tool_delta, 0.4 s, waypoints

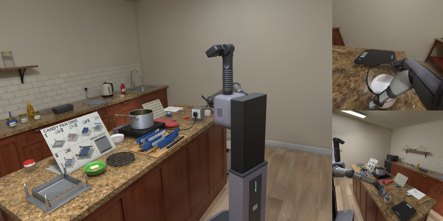R 359 580 2181, -45 70 55, 78 0 63, 81, tips 12 -16 101, 18 94 102, 3 90 104, -10 91 102. Base. Camera 657, -2 26 97, 100 8 0

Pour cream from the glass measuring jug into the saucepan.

R500499501500500500477t501532505i499483505m500493501r500493501 B500500500
